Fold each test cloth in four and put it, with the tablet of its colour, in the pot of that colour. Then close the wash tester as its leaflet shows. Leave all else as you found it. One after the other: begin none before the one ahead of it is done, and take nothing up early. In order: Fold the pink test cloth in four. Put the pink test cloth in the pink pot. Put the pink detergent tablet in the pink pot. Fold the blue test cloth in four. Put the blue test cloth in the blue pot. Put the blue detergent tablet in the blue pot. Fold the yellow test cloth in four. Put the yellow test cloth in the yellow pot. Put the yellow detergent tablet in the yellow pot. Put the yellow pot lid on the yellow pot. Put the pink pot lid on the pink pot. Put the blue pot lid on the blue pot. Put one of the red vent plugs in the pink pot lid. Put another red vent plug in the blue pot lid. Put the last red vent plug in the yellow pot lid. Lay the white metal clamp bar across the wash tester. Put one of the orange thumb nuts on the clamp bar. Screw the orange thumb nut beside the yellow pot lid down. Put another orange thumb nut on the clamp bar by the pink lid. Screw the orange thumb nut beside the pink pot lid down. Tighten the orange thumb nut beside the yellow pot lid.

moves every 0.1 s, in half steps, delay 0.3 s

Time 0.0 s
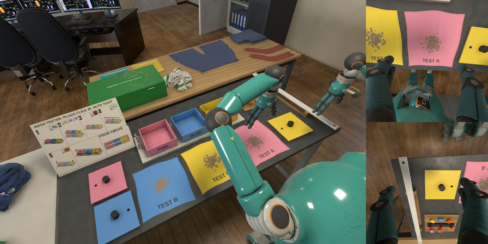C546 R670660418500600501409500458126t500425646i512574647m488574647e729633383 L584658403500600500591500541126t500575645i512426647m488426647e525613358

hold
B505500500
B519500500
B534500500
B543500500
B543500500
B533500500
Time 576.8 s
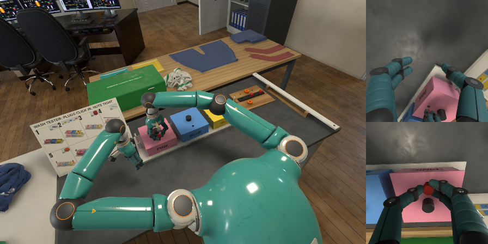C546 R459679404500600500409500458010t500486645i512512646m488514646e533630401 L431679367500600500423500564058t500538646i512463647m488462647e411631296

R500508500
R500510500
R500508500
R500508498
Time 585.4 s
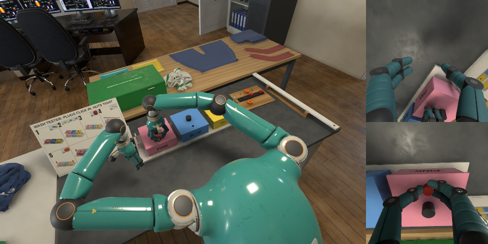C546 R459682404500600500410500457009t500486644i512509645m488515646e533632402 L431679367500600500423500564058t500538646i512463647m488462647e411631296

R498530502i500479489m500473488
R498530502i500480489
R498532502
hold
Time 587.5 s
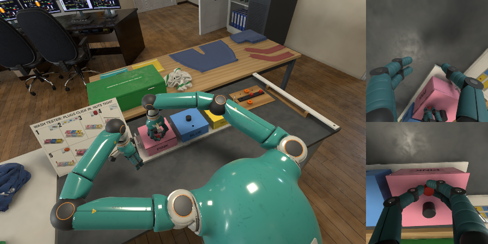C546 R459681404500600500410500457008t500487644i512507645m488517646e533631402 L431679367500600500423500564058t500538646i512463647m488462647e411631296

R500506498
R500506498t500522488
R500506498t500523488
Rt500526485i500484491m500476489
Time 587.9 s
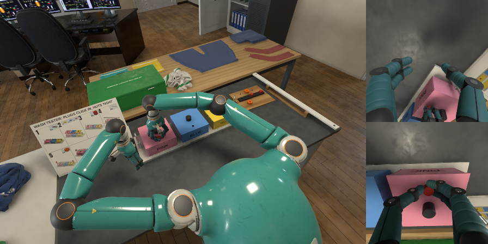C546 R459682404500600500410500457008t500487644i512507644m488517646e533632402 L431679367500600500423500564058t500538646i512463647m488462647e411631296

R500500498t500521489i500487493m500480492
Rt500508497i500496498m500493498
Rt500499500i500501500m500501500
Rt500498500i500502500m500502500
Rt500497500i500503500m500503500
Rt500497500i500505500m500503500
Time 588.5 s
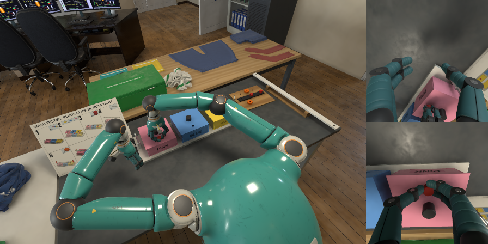C546 R459682404500600500410500457009t500486644i512507645m488517646e533632402 L431679367500600500423500564058t500538646i512463647m488462647e411631296

Rt500492500i500515501m500506500
Rt500494501i500517502m500504500
Ri500511502m500501500
Ri500504501
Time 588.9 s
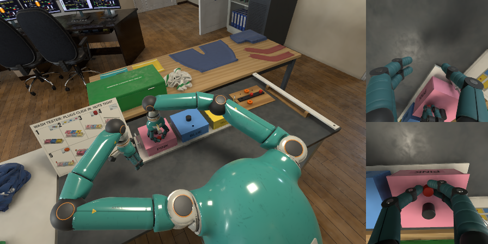C546 R459682404500600500410500457017t500482644i512511645m488521646e533632402 L431679367500600500423500564058t500538646i512463647m488462647e411631296

Rt500499500
Rt500499500i500499500
hold
hold
R500494502
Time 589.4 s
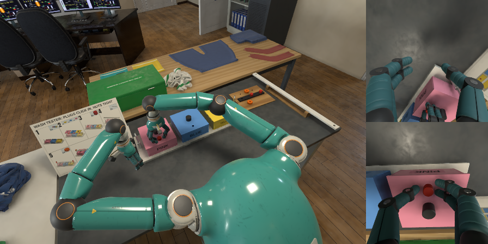C546 R459682404500600500410500457030t500476645i512523647m488523646e533632402 L431679367500600500423500564058t500538646i512463647m488462647e411631296

R500486502t500499500i500501500m500501500
R498476502
R498468504t500498500i500502500m500502500
R502464506
R504466508
R506474506
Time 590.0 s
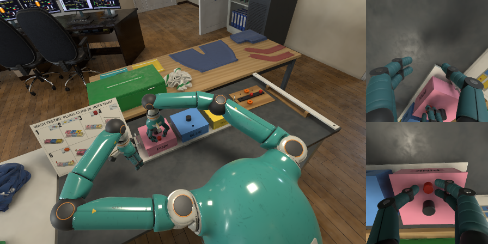C546 R459678404500600500410500457032t500475645i512524647m488524646e532630400 L431679367500600500423500564058t500538646i512463647m488462647e411631296

R504486504
R502494504
hold
hold
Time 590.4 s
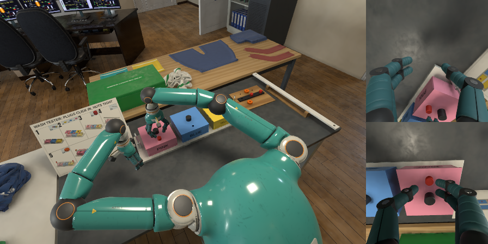C546 R460672406500600500410500457034t500474645i512525647m488525646e533628400 L431679367500600500423500564058t500538646i512463647m488462647e411631296

R508500502e514492509
R520498507e523486521
R537494514e540484538
R551494520e556484549
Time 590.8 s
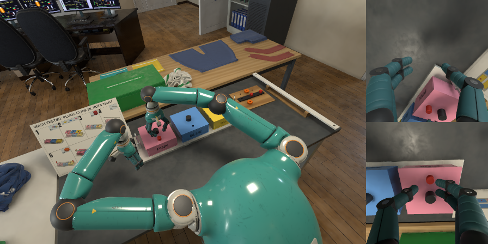C546 R460672406500600500410500457034t500474645i512525647m488525646e533627400 L431679367500600500423500564058t500538646i512463647m488462647e411631296

R565494525e567486555
R573492527e574486554
R577492530e576490550
R577490530e576488542
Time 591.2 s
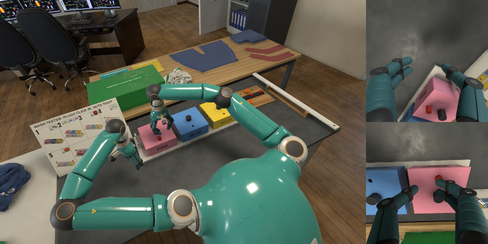C546 R469670410500600500410500457034t500474645i512525647m488525646e545624410 L431679367500600500423500564058t500538646i512463647m488462647e411631296

R577492532e574490536
R577492532e575494532
R576494534e573498527
R574494534e571500523
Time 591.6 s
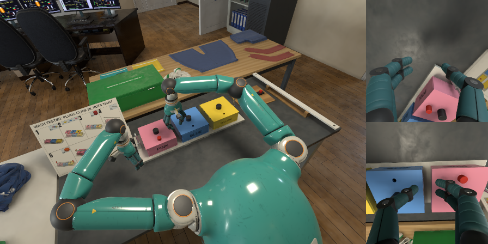C546 R486669416499600500410500457034t500474645i512525647m488525646e562621420 L431679367500600500423500564058t500538646i512463647m488462647e411631296

R574496534e571502519
R574494536e571500515
R576496536e570500511
R576496538
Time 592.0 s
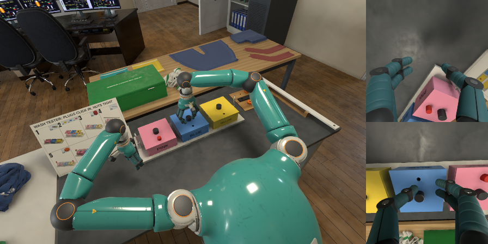C546 R502667423500600500410500457034t500474645i512525647m488525646e578621425 L431679367500600500423500564058t500538646i512463647m488462647e411632296

R578498538
R578496538
R578496538
R578496538e568504493
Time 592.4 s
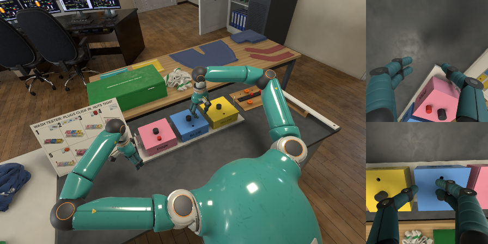C546 R519667431500600500410500457034t500474645i512525647m488525646e595622427 L431679367500600500423500564058t500538646i512463647m488462647e411631296

R578496538e567502489
R576496538
R576498538
R574496536
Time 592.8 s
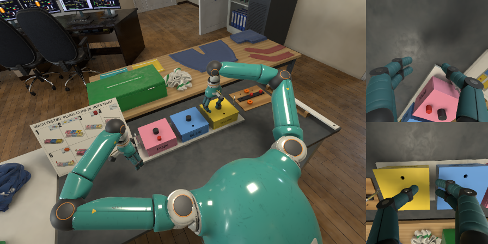C546 R536666440500600500410500457034t500474645i512525647m488525646e610623426 L431679367500600500423500564058t500538646i512463647m488462647e411631296

R572498535
R570498535
R568498533
R567500533e537502482
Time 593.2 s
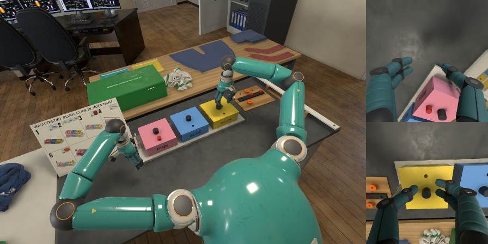C546 R553665448500600500410500457034t500474645i512525647m488525646e622626423 L431679367500600500423500564058t500538646i512463647m488462647e411631296

R562500539
R556500549
R547506566
R540510582
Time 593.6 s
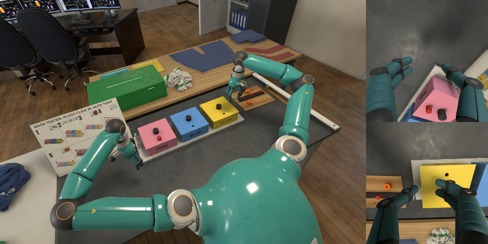C546 R568665455500600500410500457034t500474645i512525647m488525646e631628419 L431679367500600500423500564058t500538646i512463647m488462647e411632296

R530512590
R522514589
R514516579
R507522564502500498500e455504520
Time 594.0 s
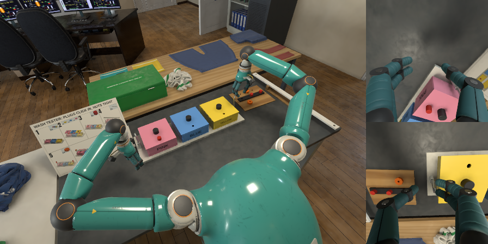C546 R578666471499600499410499457034t500474645i512525647m488525646e628630422 L431679367500600500423500564058t500538646i512463647m488462647e411632296

R500538550
R496556538
R497568528
R497568520
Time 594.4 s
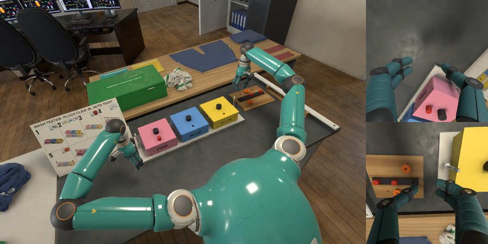C546 R580670487500600499410499457034t500474645i512525647m488525646e618632427 L431679367500600500423500564058t500538646i512463647m488462647e411632296

R497552512
R498534506
R500516502
hold
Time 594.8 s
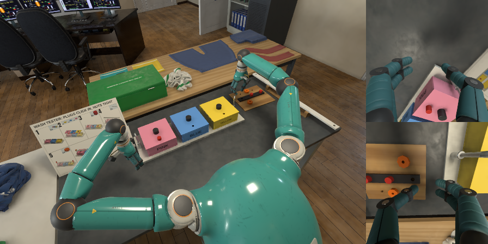C546 R579684492500600499410500457034t500474645i512525647m488525646e617638429 L431679367500600500423500564058t500538646i512463647m488462647e411632296

hold
hold
B500498500
B500493500
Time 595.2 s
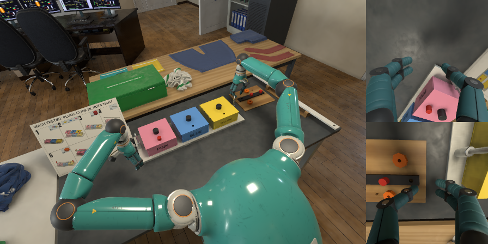C546 R579687493500600500410500457034t500474645i512525647m488525646e617639429 L431679367500600500423500564058t500538646i512463647m488462647e411632296

B500486500
B501480500
B501474501
B501470501
B500468501
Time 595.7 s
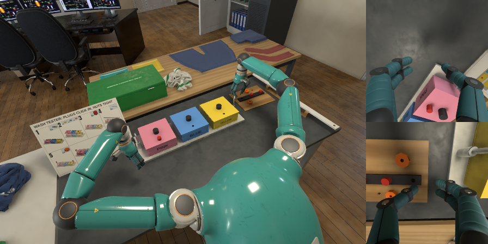C546 R583687494500600500410500457034t500474645i512525647m488525646e622639431 L434679369501600500423500564058t500538646i512463647m488462647e416632298

B500467500
B501468500
B501471501
R498500500 B501475501
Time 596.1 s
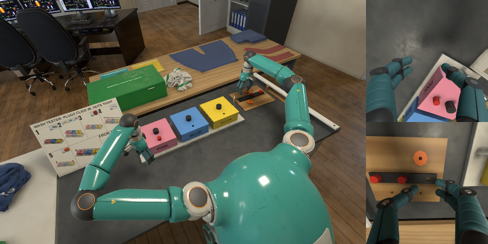C546 R594687501500600500410500457034t500474645i512525647m488525646e634639438 L446679375500600500423500564058t500538646i512463647m488462647e428632304

B500481500
L498500498 B500487500
hold
hold
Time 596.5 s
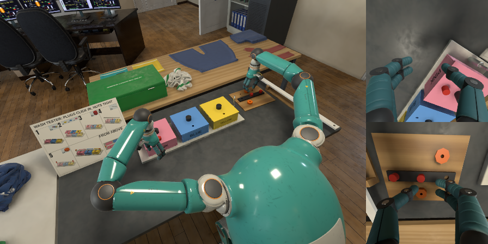C546 R605688506500600500410500457034t500474645i512525647m488525646e644639443 L457679380500600500423500564058t500538646i512463647m488462647e438632309

hold
hold
hold
hold
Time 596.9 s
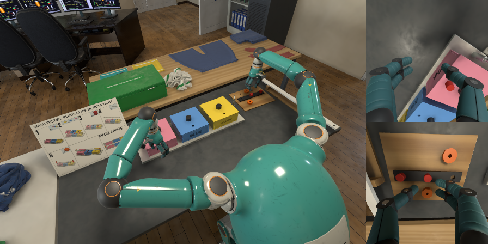C546 R607687507500600500410500457034t500474645i512525647m488525646e645639443 L459679381500600500423500564058t500538646i512463647m488462647e440632310

hold
hold
hold
hold
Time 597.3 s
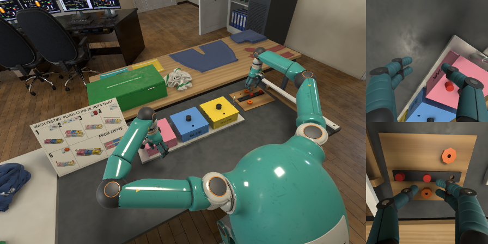C546 R607687507500600500410500457034t500474645i512525647m488525646e645639443 L459679381500600500423500564058t500538646i512463647m488462647e440632310

R500506498
R502516498
R504528496
R504536496
R504540498t500504499i500497499m500497499
R502540500t500500501i500499500m500501500
